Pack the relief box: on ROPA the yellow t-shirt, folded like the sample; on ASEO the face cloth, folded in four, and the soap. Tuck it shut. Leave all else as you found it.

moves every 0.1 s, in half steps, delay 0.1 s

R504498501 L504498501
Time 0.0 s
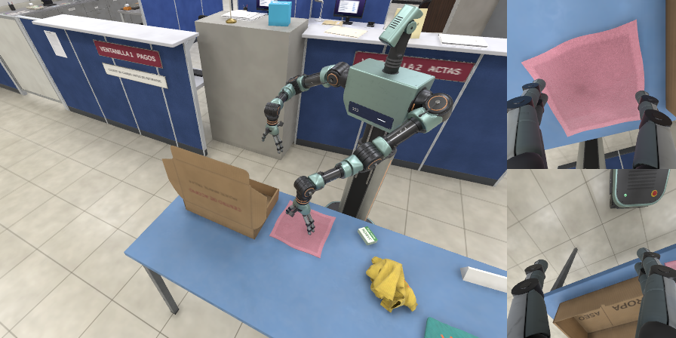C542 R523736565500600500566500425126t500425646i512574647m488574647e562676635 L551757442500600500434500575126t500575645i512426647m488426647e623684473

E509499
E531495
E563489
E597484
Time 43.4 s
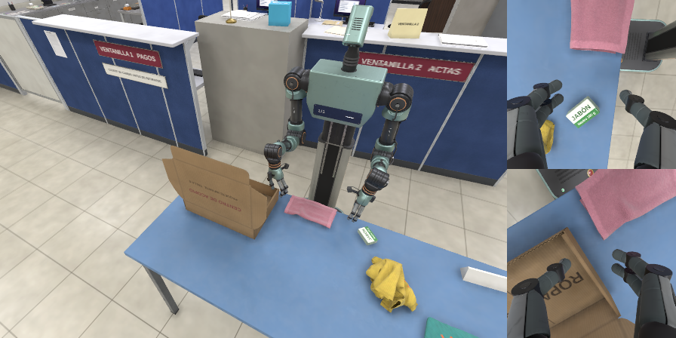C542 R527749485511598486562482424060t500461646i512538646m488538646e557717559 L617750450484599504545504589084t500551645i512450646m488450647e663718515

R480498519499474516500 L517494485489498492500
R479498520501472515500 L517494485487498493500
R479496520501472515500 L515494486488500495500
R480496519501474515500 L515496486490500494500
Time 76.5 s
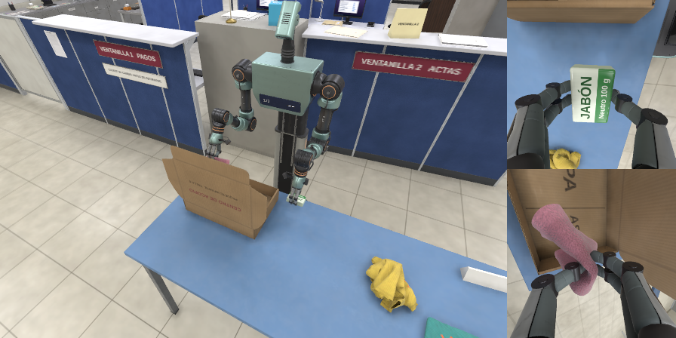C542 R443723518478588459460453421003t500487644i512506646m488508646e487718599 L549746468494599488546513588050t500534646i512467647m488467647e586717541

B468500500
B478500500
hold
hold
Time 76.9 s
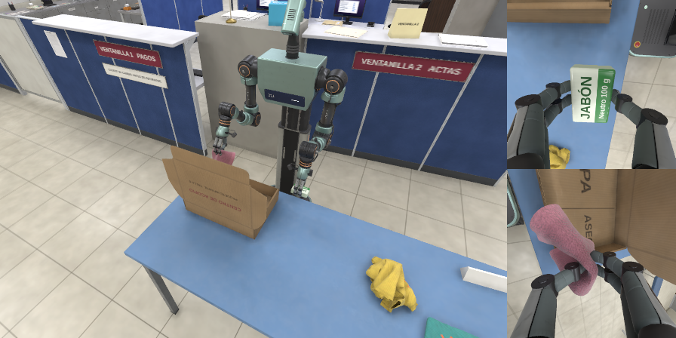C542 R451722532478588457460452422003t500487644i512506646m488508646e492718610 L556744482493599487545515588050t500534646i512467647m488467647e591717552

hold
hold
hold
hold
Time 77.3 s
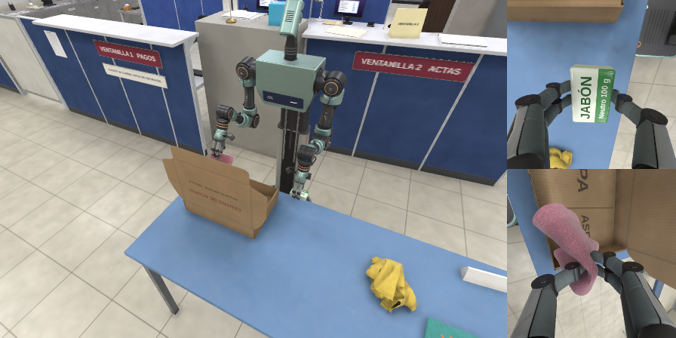C542 R448724527478588459460453421003t500487644i512506646m488508646e492718609 L554746477494599488546513588050t500534646i512467647m488467647e591717551

hold
hold
hold
hold
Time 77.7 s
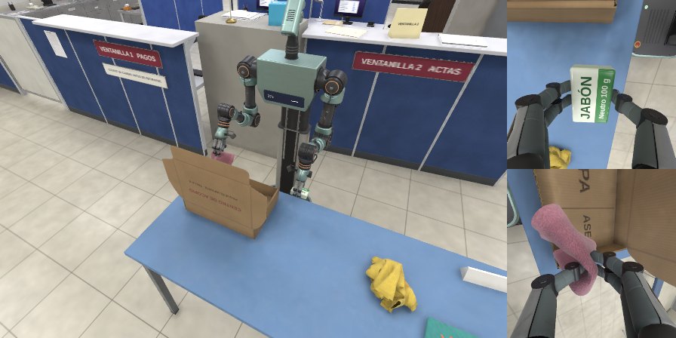C542 R449723529478588458460453421003t500487644i512506646m488508646e492718610 L555745479494599488546514588050t500534646i512467647m488467647e591717552

hold
hold
R511498521502500499500
R516502536505500497500
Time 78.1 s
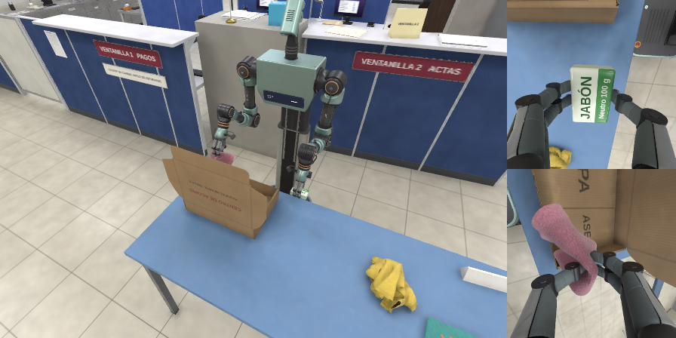C542 R449723529478588458460453421003t500487644i512506646m488508646e492718610 L555745479494599488546514588050t500534646i512467647m488467647e591717552

R519506542509500495500
R518510540509500495500
R519516537510500493500
R519520537510500493500
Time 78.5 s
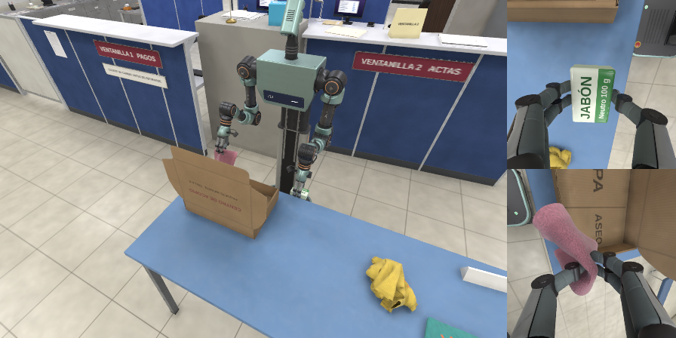C542 R453725537481591463459459419003t500487644i512506646m488508646e494718615 L555745479494599488546514588050t500534646i512467647m488467647e591717552

R518526536512500494500
R516530530512500494500
R514534527512502494500
R511536521512502494500
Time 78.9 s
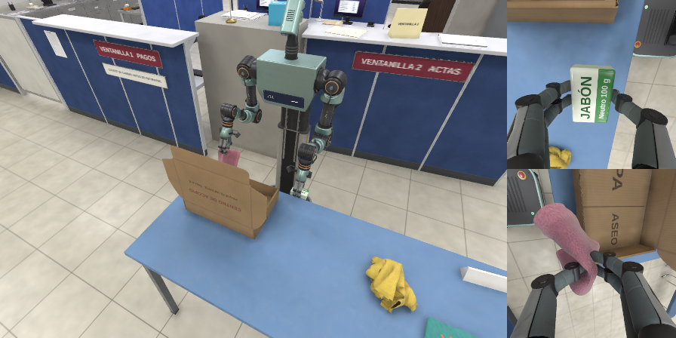C542 R456731544486595471457468415003t500487644i512506646m488507646e496717620 L555745479494599488546514588050t500534646i512467647m488467647e591717552

R507538514514500493500
R501538502514500493500
R494536488514500493500
R487530475514500493500
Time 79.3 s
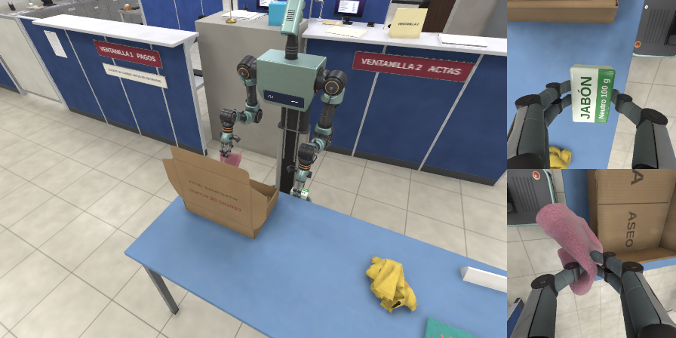C542 R457740546490598481455479413002t500487644i512506646m488507645e496717621 L555745479494599488546514588050t500534646i512467647m488467647e591717552

R484526468512500494500
R483524466512500494500
R484522465512500494500
R484520465511500495500
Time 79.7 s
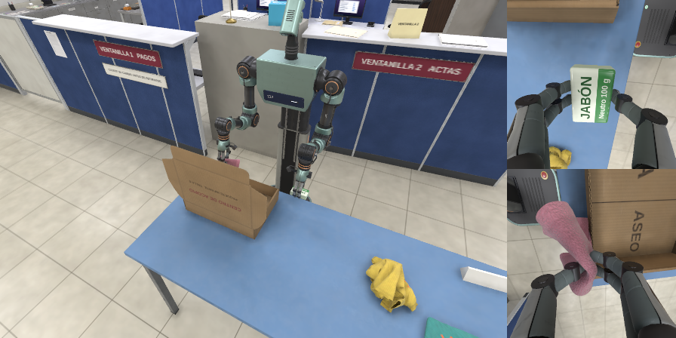C542 R454746539495600491455490411002t500487644i512505646m488507645e491718611 L555745479494599488546514588050t500534646i512467647m488467647e591717552

R483520466511500495500
R482520464511500495500
R481518463509500495500
R481516463509500495500
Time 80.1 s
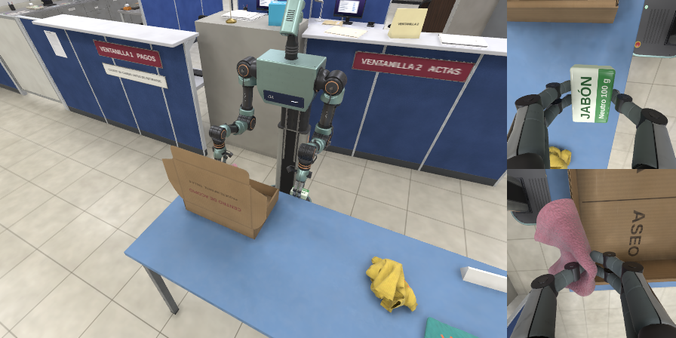C542 R450751531500600499455499411003t500487644i512506646m488507645e486717600 L555745479494599488546514588050t500534646i512467647m488467647e591717552

R481514463509500495500
R482512464509500495500
R489506479
hold
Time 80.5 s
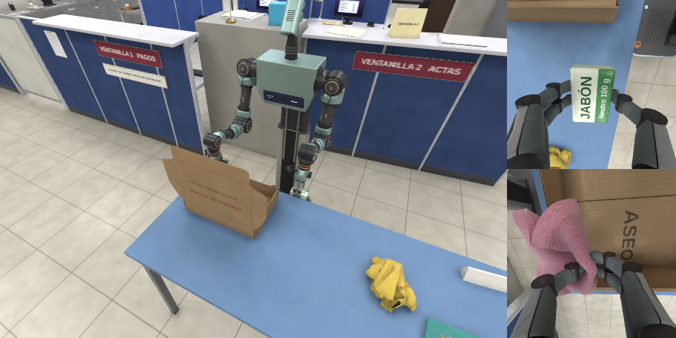C542 R446754523503600506455507411003t500487644i512505646m488507645e480714590 L555745479494599488546514588050t500534646i512467647m488467647e591717552

hold
hold
hold
hold
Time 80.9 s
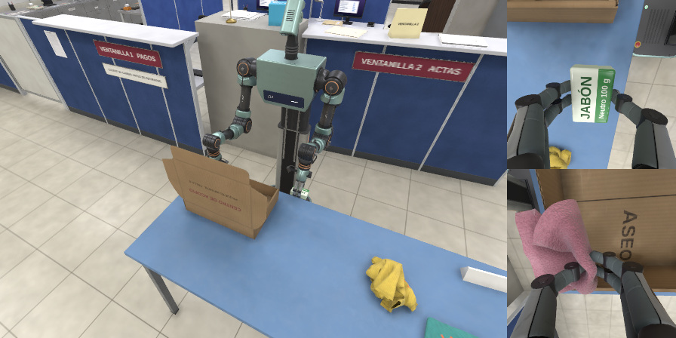C542 R446754523503600506455507411003t500487644i512505646m488507645e480714589 L555745479494599488546514588050t500534646i512467647m488467647e591717552

hold
hold
hold
hold
R497504490504500498500
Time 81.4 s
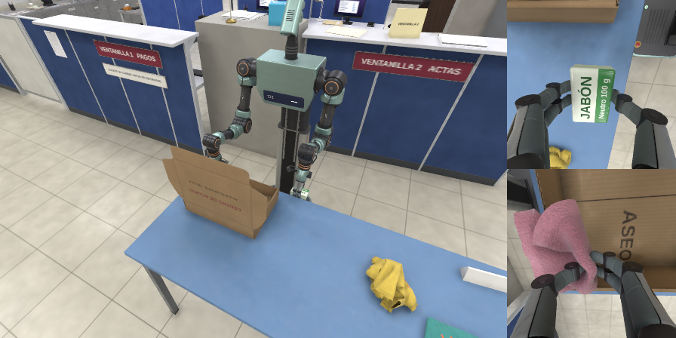C542 R446754523503600506455506411003t500487644i512505646m488507645e480714589 L555745479494599488546514588050t500534646i512467647m488467647e591717552

R494510480
R493514474505500497500
R492514475
R493512477504502498500
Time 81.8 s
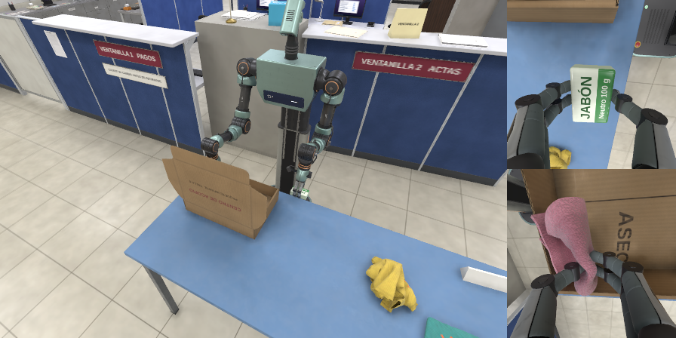C542 R445756519505599509455510411002t500487645i512505645m488507645e478712584 L555745479494599488546514588050t500534646i512467647m488467647e591717552

R494514479504502498500
R492514480504500498500
R491516478504500498500
R492516480504500498500
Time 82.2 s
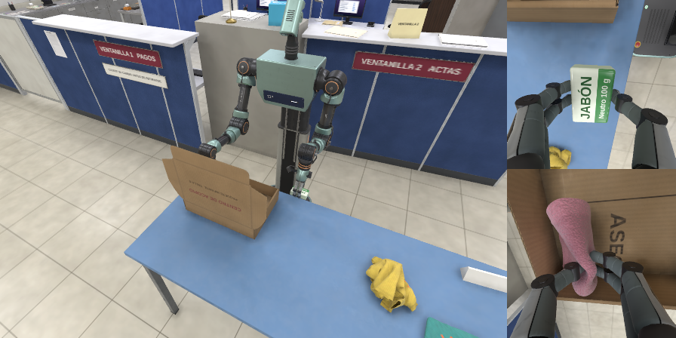C542 R443760514506599512455513412002t500487645i512505645m488506645e476710578 L555745479494599488546514588050t500534646i512467647m488467647e591717552

R492516480504500498500
R490516480504500500500
R491516482504500498500
R491518482504500498500
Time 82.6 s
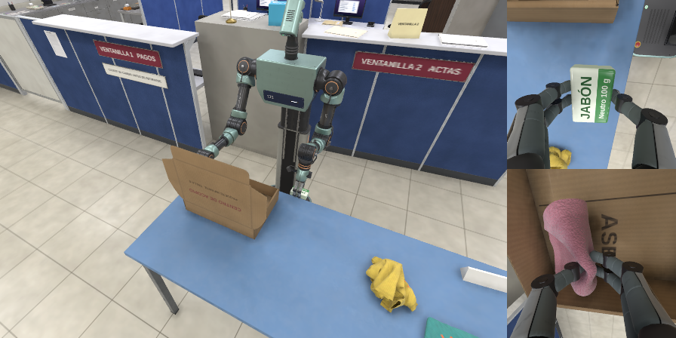C542 R441764509507599515455517412002t500486645i512505645m488506645e473706573 L555745479494599488546514588050t500534646i512467647m488467647e591717552

R489518483504500498500
R491518482
R492520484502500499500
R493520486504500498500
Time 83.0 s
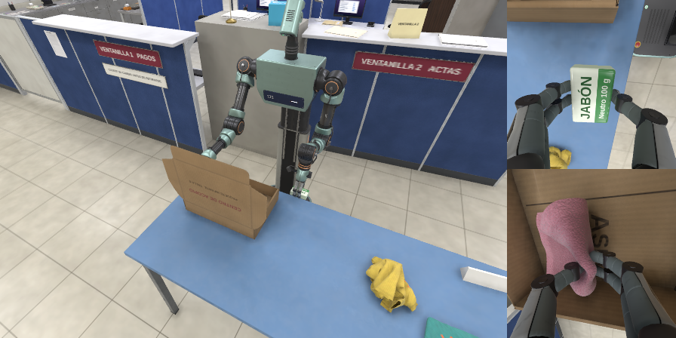C542 R439768505509598517455519413002t500486645i512505645m488506645e470702567 L555745479494599488546514588050t500534646i512467647m488467647e591717552

R492520484
R490520485
R492520488
R495510494
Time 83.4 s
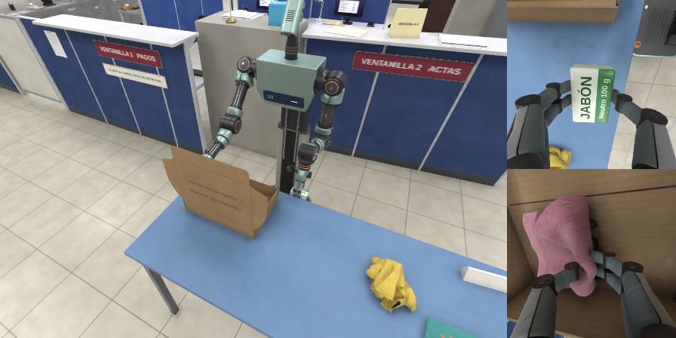C542 R437773502510598519455521413002t500486645i512505645m488506645e466695560 L555745479494599488546514588050t500534646i512467647m488467647e591717552

hold
hold
hold
hold
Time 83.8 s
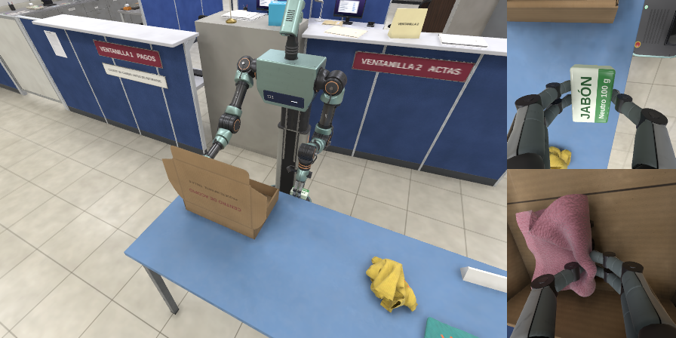C542 R436774501510598519455521413003t500486645i512505645m488506645e465693558 L555745479494599488546514588050t500534646i512467647m488467647e591717552

R501500502i500498498m500500499
Ri500512500m500513501
Ri500514502m500515502
Ri500515501m500516501
Ri500516500m500516500
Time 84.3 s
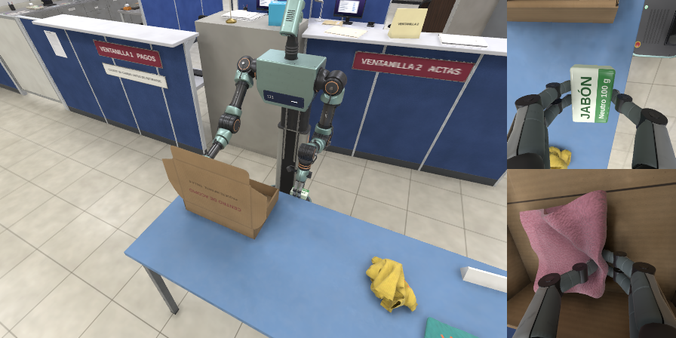C542 R436775501509598519455521413003t500504636i512523648m488524648e465693558 L555745479494599488546514588050t500534646i512467647m488467647e591717552

Ri500515499m500515499
Ri500515499m500513499
hold
hold
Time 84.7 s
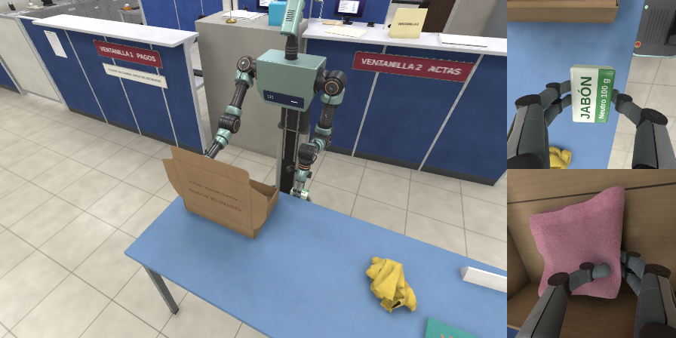C542 R436775501509598519455521413009t500515627i512541647m488541647e465693558 L555745479494599488546514588050t500534646i512467647m488467647e591717552

hold
hold
R502496504
hold
hold
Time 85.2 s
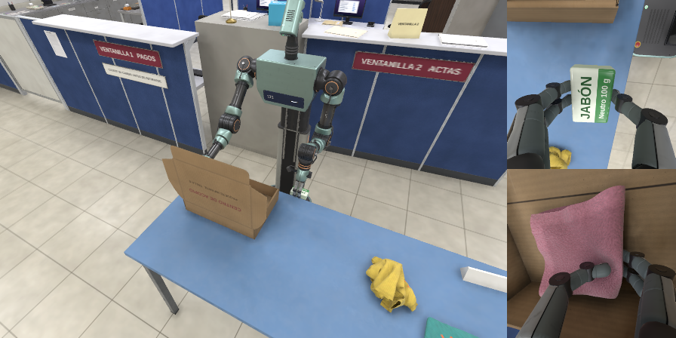C542 R436774501510598519455521413011t500516627i512544647m488543647e465693558 L555745479494599488546514588050t500534646i512467647m488467647e591717552

hold
R500474500496500502500
R499450498491500505500
R502440504488500506500
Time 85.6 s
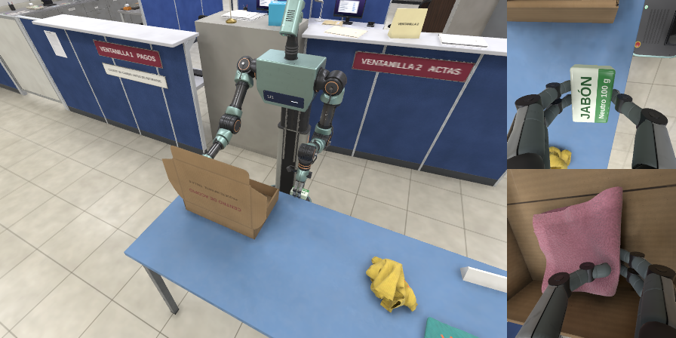C542 R436771500509598517455519413011t500516627i512544647m488543647e465694559 L555745479494599488546514588050t500534646i512467647m488467647e591717552

R503442510488500506500m500501500
R506442515488500506500
R504454516489500505500
R504476512
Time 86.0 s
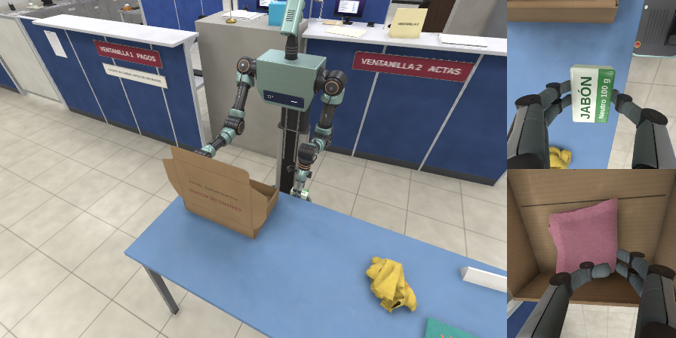C542 R436759502504600507455508411011t500516627i512544647m488544647e470702568 L555745479494599488546514588050t500534646i512467647m488467647e591717552

hold
hold
R502474517493500504500t500476514i500484500m500484500
R503450537486500507500t500454518i500489500m500489500 Li500513497
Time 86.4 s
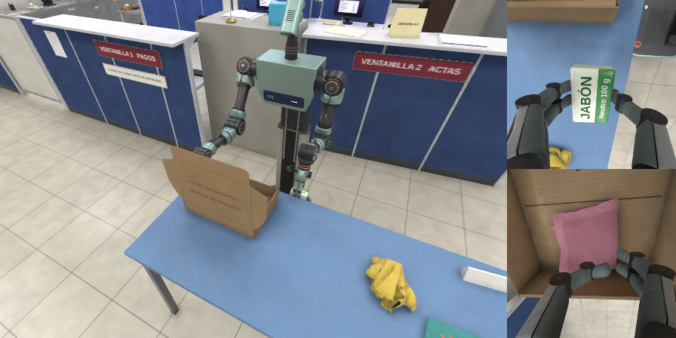C542 R437757503503600506455507411012t500515628i512544647m488544647e471704570 L555745479494599488546514588050t500534646i512467647m488467647e591717552

R507444553484500508500
R510448555484500508500t500473506
R510456558484500508500t500487501
R510464560486500507500
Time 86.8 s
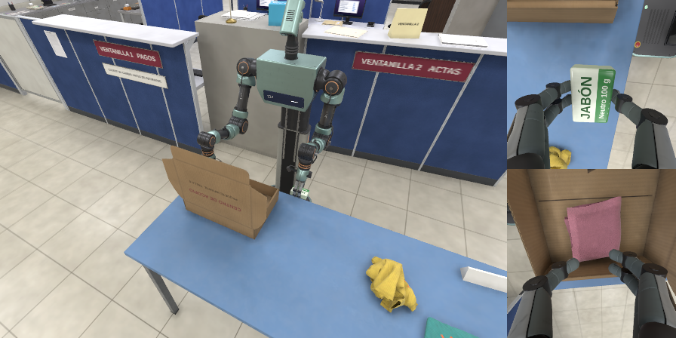C542 R438746513496600493455492411045t500471646i512533647m488533647e474711583 L555745479494599488546514588050t500534646i512467647m488467647e591717552

R512470563488500506500t500496500
R513474565488500506500t500498500
R513478570488500506500
R516482570489500505500
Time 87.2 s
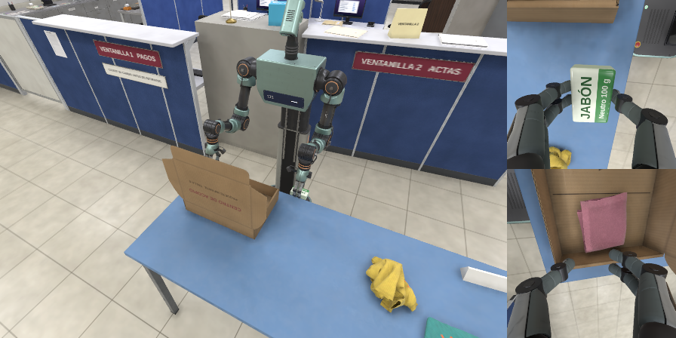C542 R440740526491598483455481413050t500466646i512533647m488533647e476716599 L555745479494599488546514588050t500534646i512467647m488467647e591717552

R516488570489500505500
R515492564490500503500
R512496541494500501500
R506498515
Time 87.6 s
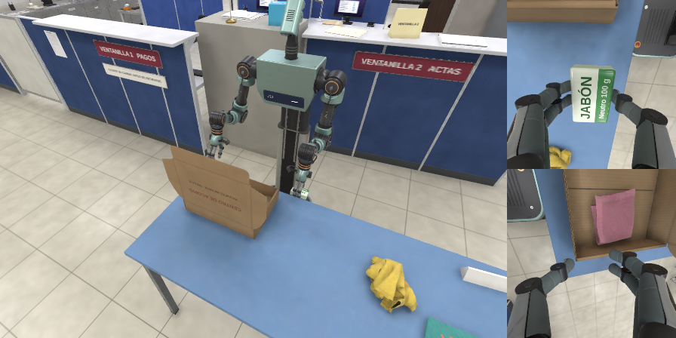C542 R443738540488596476456473414050t500466646i512533647m488533647e473715621 L555745479494599488546514588050t500534646i512467647m488467647e591717552

hold
hold
hold
hold
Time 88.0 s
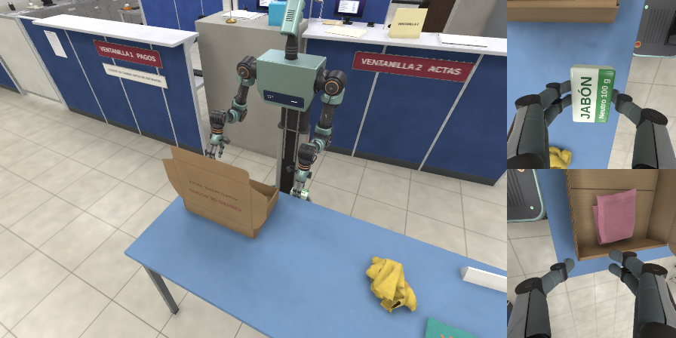C542 R443738540488596475456473414050t500466646i512533647m488533647e472714624 L555745478494599488546514588050t500534646i512467647m488467647e591717552

R497500472504498500500
R494502440508496498500
R495506424511496495500
R495512424513496495500
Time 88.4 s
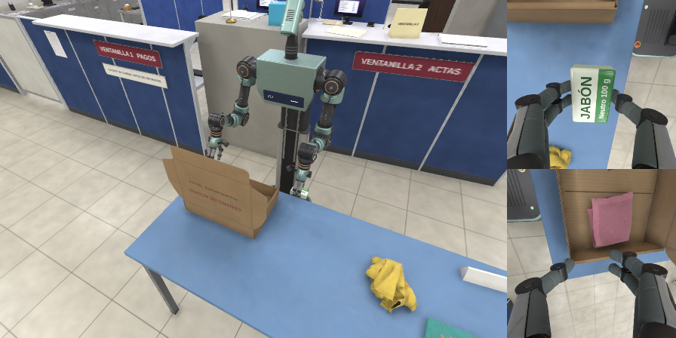C542 R442738532490597479457476413050t500466646i512533647m488533647e475716613 L555745479494599488546514588050t500534646i512467647m488467647e591717552

R497518428512496496500
R497522432512496496500
R496530439512496494500
R494540440514494493500
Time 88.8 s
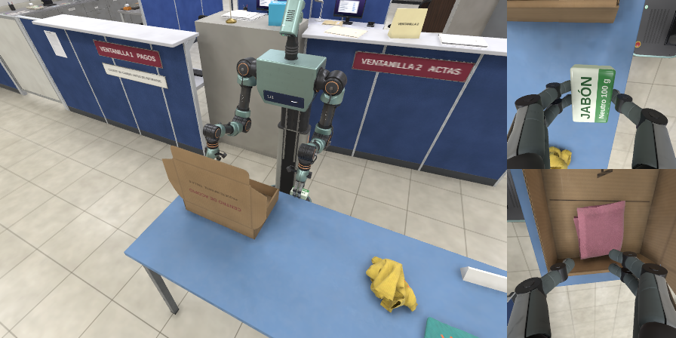C542 R441743517494599488459487410050t500466646i512533647m488533647e479715592 L555745479494599488546514588050t500534646i512467647m488467647e591717552

R493552452513494495500
R495562464510496497500
R495568478505496497500
R499570485
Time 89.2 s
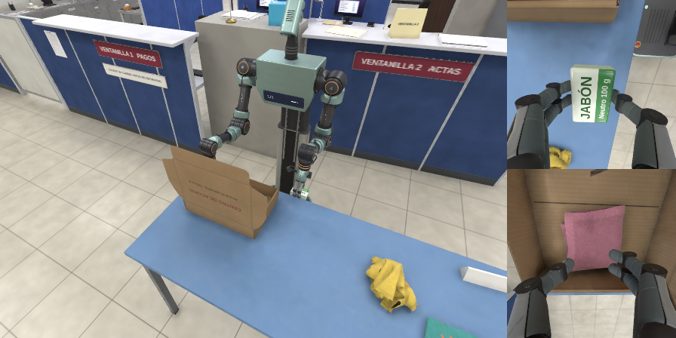C542 R440755507498600498462497407050t500466646i512533647m488533647e477710579 L555745479494599488546514588050t500534646i512467647m488467647e591717552

R498572492502498499500
R500566496502498499500
R499540498
hold
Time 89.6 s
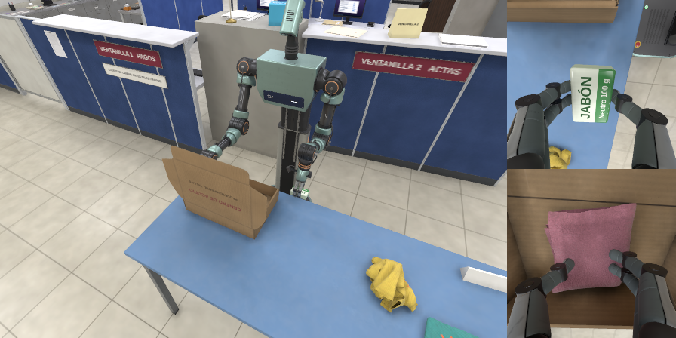C542 R440770505500600500464500407050t500466646i512533647m488533647e476709577 L555745479494599488546514588050t500534646i512467647m488467647e591717552

hold
hold
R502500504
R501504502
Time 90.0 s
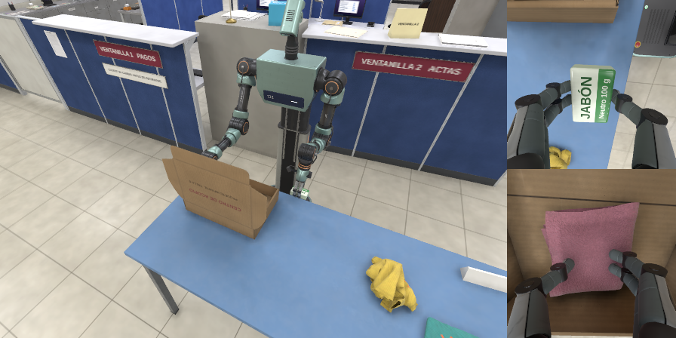C542 R440771505499600499464499407050t500466646i512533647m488533647e476709577 L555745479494599488546514588050t500534646i512467647m488467647e591717552

R501508502
R500508500
R501508502
R501508502
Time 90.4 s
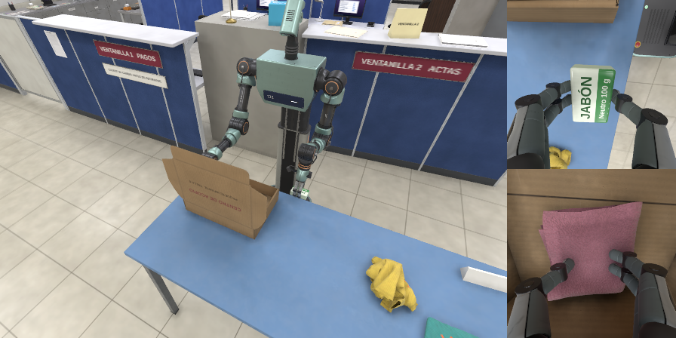C542 R440773505499600499464499407050t500466646i512533647m488533647e476709577 L555745479494599488546514588050t500534646i512467647m488467647e591717552

R502510504
R501510502
R501494502
hold
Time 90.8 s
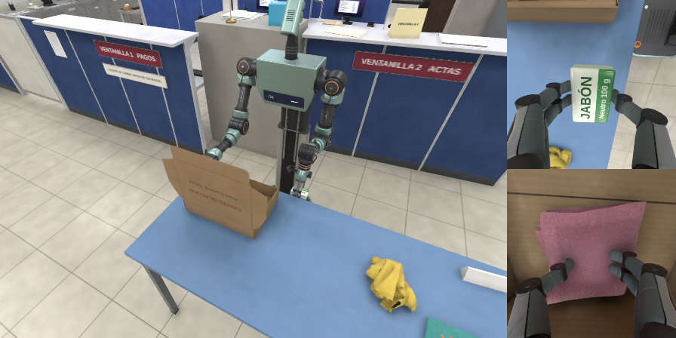C542 R440774505499600499464499407050t500466645i512533647m488533647e476709577 L555745479494599488546514588050t500534646i512467647m488467647e591717552

hold
hold
Ri500500499
hold
R503500505
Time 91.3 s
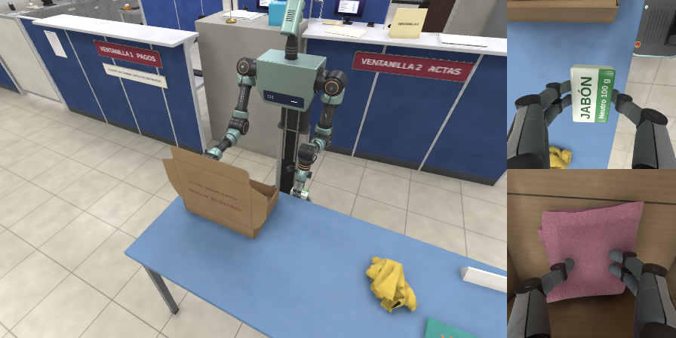C542 R440773505499600499464499407050t500466645i512533647m488533647e476709577 L555745479494599488546514588050t500534646i512467647m488467647e591717552

R508500512500502500500
R510498515500504500500
R511498517500504500500t500499500
R511498517500504500500m500499499
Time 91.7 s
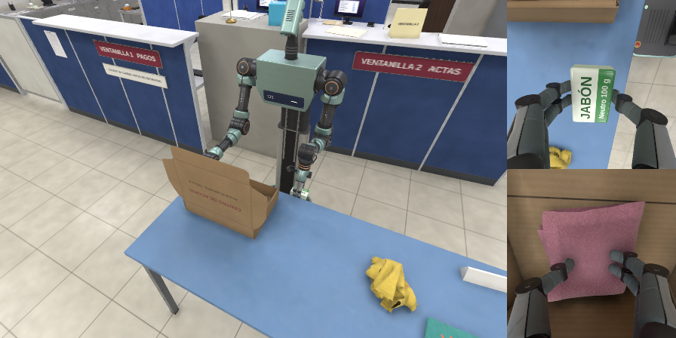C542 R441773507499600499462499407050t500466645i512533646m488533647e477710578 L555745479494599488546514588050t500534646i512467647m488467647e591717552

R511500517500504500500
R510498515500506500500i500499500
R510498515i500499501
R510498515500504500500
